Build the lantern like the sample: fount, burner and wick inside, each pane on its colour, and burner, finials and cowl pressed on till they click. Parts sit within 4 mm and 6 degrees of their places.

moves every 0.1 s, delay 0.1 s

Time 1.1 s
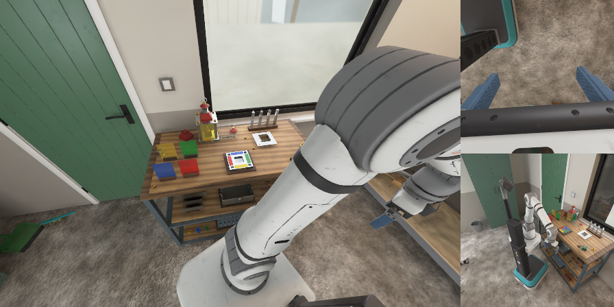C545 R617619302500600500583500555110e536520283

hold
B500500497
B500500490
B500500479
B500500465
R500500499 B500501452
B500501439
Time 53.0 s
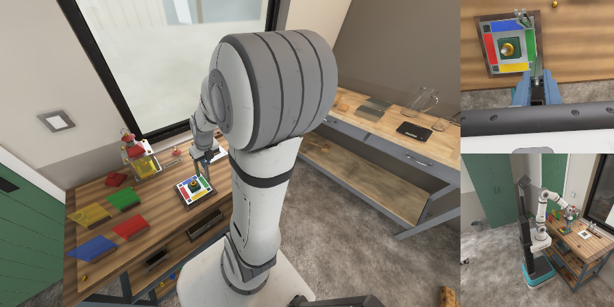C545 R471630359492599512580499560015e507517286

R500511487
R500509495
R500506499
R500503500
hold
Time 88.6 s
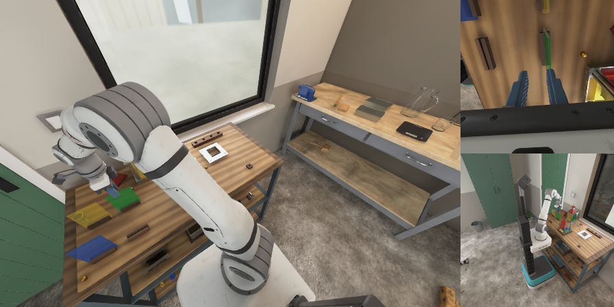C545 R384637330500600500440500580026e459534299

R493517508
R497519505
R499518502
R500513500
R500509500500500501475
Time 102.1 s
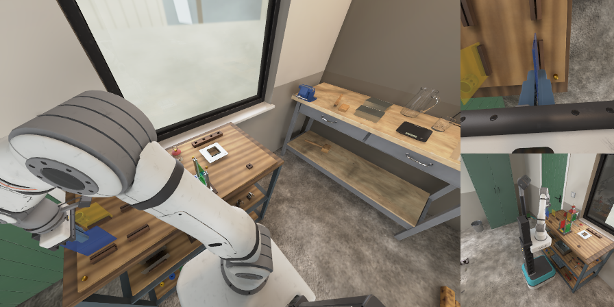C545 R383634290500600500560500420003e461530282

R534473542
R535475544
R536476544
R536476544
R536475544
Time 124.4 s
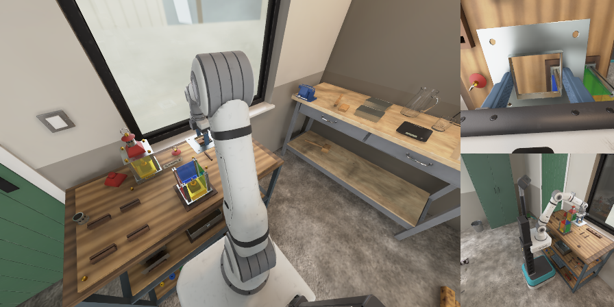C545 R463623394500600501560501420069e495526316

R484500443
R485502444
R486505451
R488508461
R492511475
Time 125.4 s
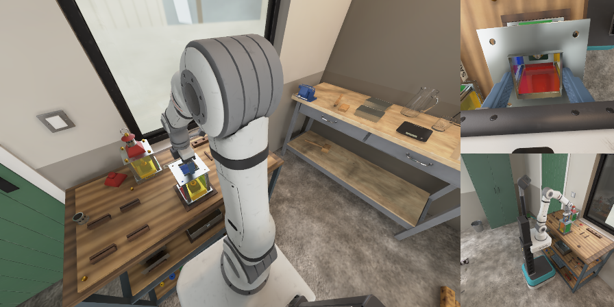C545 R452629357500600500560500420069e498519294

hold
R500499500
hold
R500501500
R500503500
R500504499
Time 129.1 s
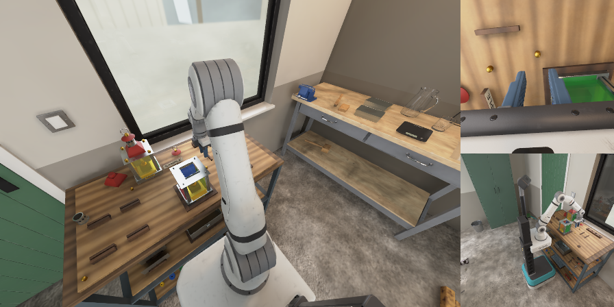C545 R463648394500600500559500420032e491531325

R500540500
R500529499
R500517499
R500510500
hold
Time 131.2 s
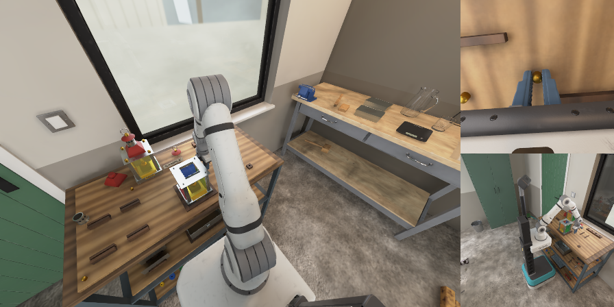C545 R463673394500600500559500420013e486542339

hold
R500492500
R500484500
R500472499
R500463499
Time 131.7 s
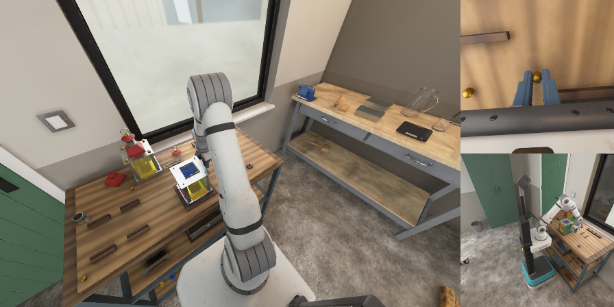C545 R463668394500600500559500420013e486541337

R499454498
R498448497
R497445493
R495447487
R491456479
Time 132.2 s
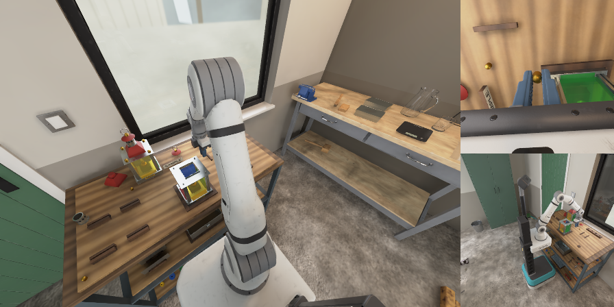C545 R462642391500600500559500420013e491530323

R488466473
R487478471
R488487474
R491496481
R495502488
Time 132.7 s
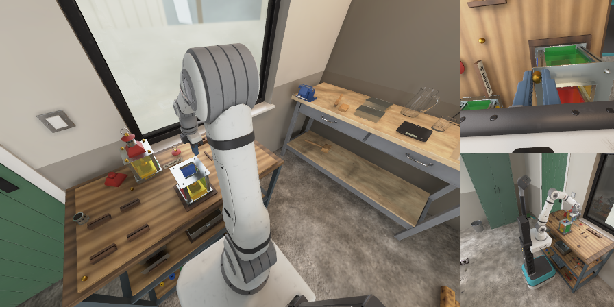C545 R456628378500600501559500420013e494523308

R498504494
R499504498
hold
hold
hold
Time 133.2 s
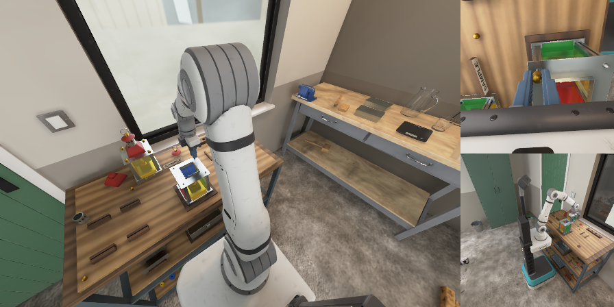C545 R455629375500600500559500420013e494522307

R500502500
R500504500
R500505500
R500505500
R501505500
R501505500
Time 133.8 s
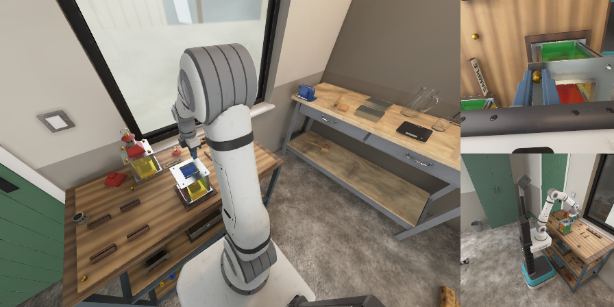C545 R455631375500600500559500420013e494523308

R500504499
R500503499
R500501500
hold
hold
hold
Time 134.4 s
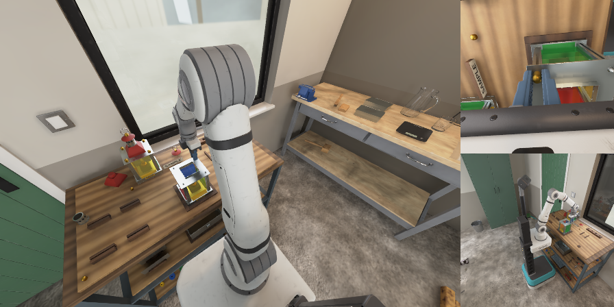C545 R455633375500600500559500420013e493523308

R500501500500500500510
hold
hold
hold
hold
hold
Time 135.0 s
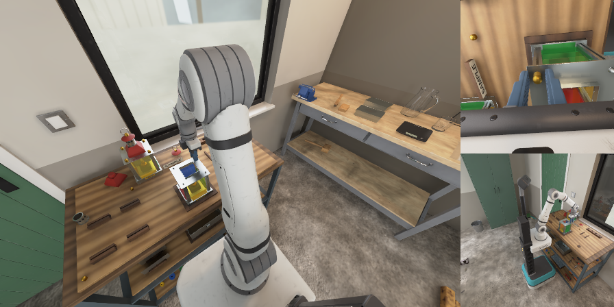C545 R455633375500600500559500420023e493523308

R500497500
R500493500
R500490500
R500489500
R500491500
hold
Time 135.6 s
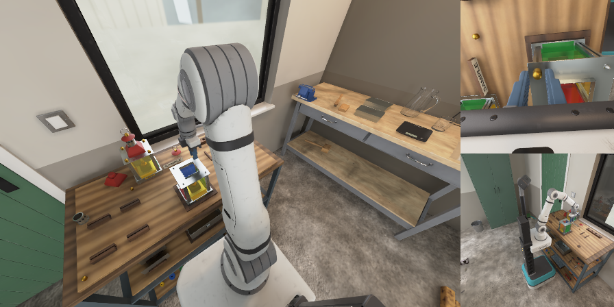C545 R455630375500600500559500420023e494522307

hold
R500500500500500500477
hold
hold
hold
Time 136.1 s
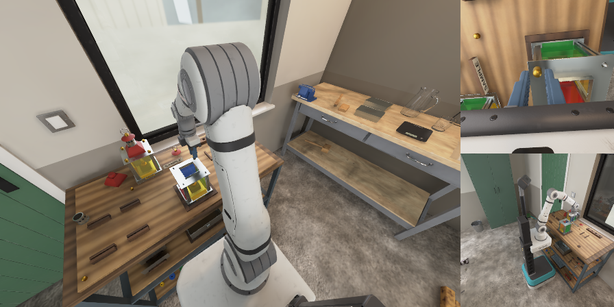C545 R455629375500600500559500420017e494522306

hold
hold
hold
R500503500
R500506500
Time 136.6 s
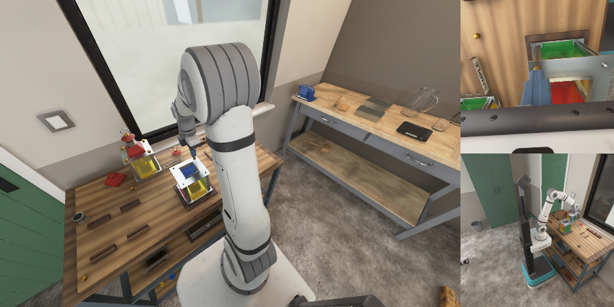C545 R455629375500600500559500420000e494522306

R500508500
R500509500
R501513499
R500516500
hold
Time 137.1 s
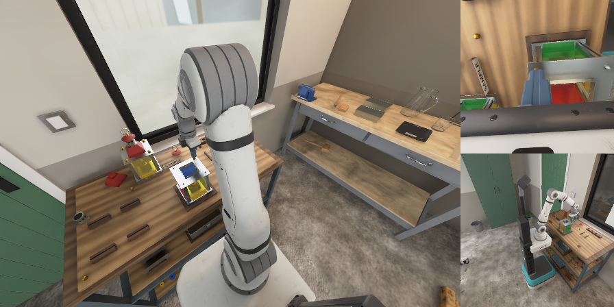C545 R455630376500600501559501420000e494523308

hold
R500500500499500500532
R499485503
R496479512
R493485520
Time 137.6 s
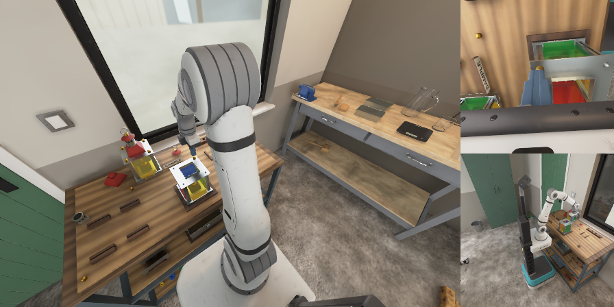C545 R455626376500600500559500420003e495522306

R488506531
R484523539
R483534542
R484539542
R484544540
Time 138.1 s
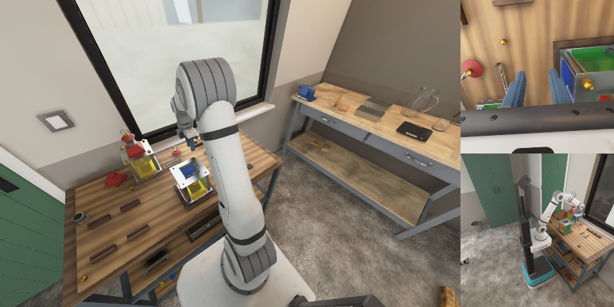C545 R447635395500600500559500420032e487530321

R485546537
R488546530
R491544523
R494537515
R497528508
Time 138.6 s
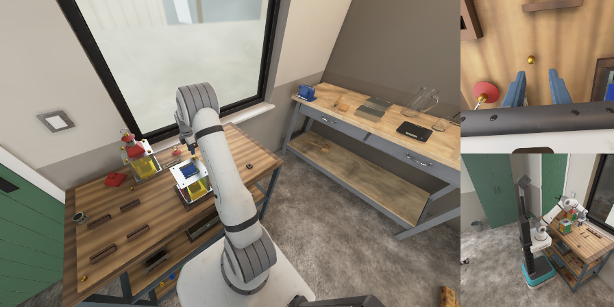C545 R441659411500600500559500420032e477548342

R499517503
R500510501
hold
R500501500
hold
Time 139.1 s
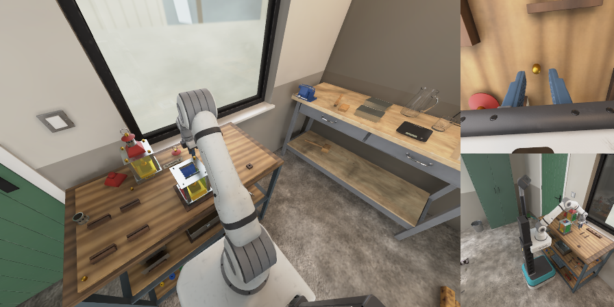C545 R440666413500600500559500420032e475553346

hold
R501504500
R501509501
R501512502
R500512501
R500509500
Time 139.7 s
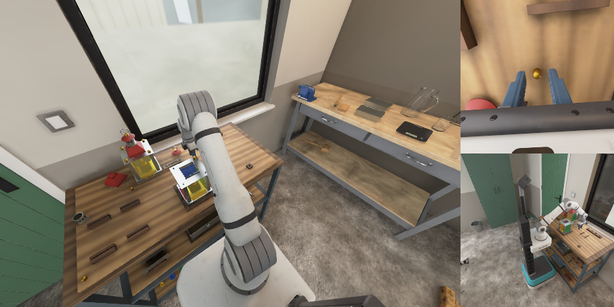C545 R440670414500600500559500420032e475555347

R500506499500500500468
R500503500
R500502500
hold
hold
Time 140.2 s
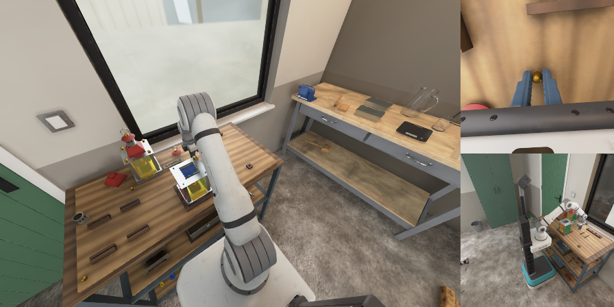C545 R440673414500600500559500420014e474557349

hold
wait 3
R500491499
R500481497
R499468490
R498459482
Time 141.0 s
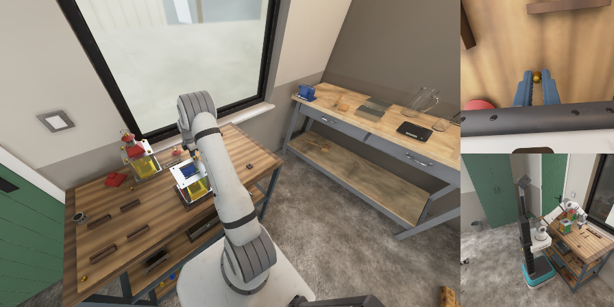C545 R440669413500600500559500420013e475555347

R497453472
R496452463
R495453457
R494456454
R494459452
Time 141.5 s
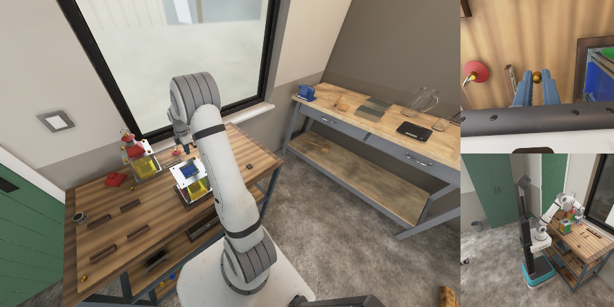C545 R438645397499600501559501420013e480537329

R494461450
R494465449
R494471450
R495484456
R496497465
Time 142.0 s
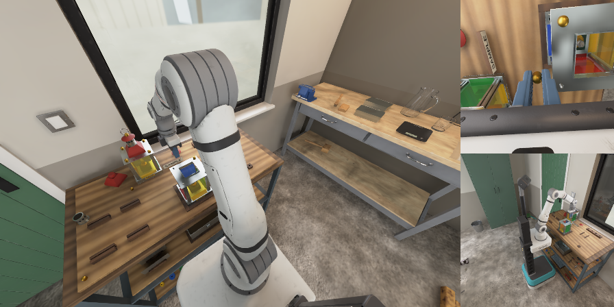C545 R435625371500600501559501420013e487524306

R497509478
R498514490
R499513497499500500500
R500508499
R500503500
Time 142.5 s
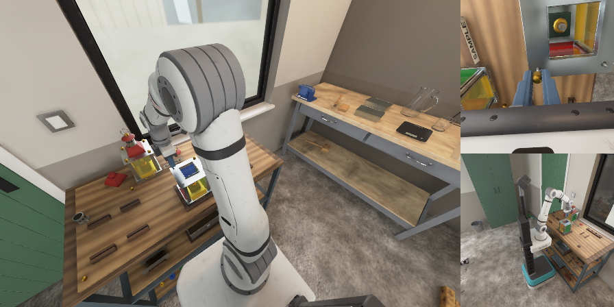C545 R434629360500600500559500420013e488522301

hold
R500500500
hold
R500500500
R500502500
R500504500
R500504499
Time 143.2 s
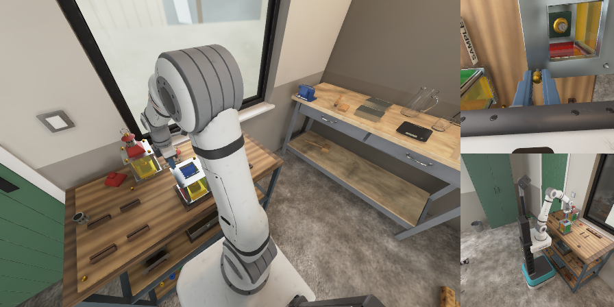C545 R434630360500600500559500420013e488522302

R501504499
R501505500
R500505500
R500504500
R500502500
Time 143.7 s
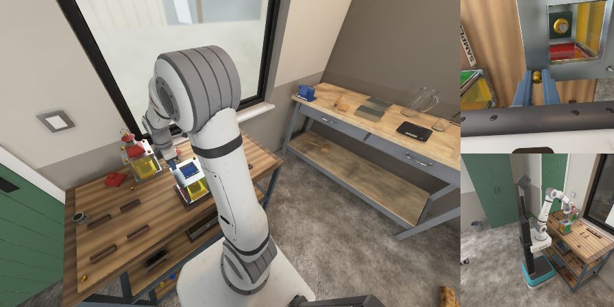C545 R434632360500600500559500420013e487523303

R500501500
hold
hold
R500500500500500499510
hold
R500500500500500500500
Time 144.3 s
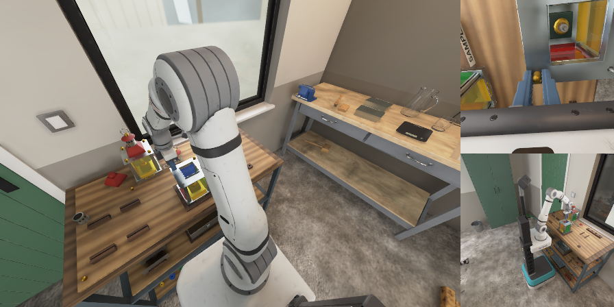C545 R434633360500600500559500420013e487523303

hold
hold
hold
R500498500
R500493500
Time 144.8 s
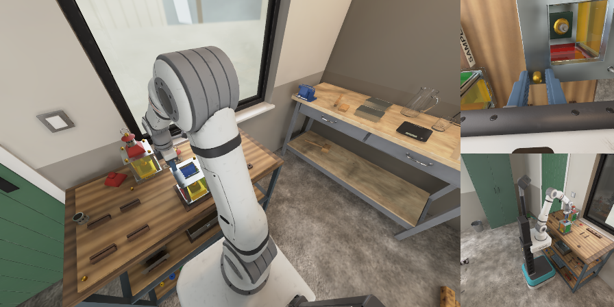C545 R434633360500600500559500420023e487523303

R500490500
R500489499
R500492499
R500496500
hold
